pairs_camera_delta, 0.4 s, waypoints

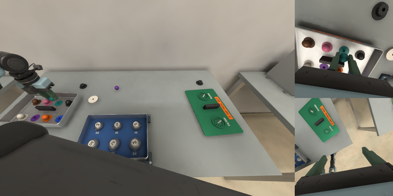R 461 5 173, 0 63 78, 97 19 -16, 110. L -511 -1 527, 0 63 78, 100 1 -1, 26. Base. Camera 1288, 0 -63 -78

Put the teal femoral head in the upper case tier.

L: position x=+0 y=+5 z=+6 grip=-26 | base forward=+0 left=+0 turn_left=+0.0
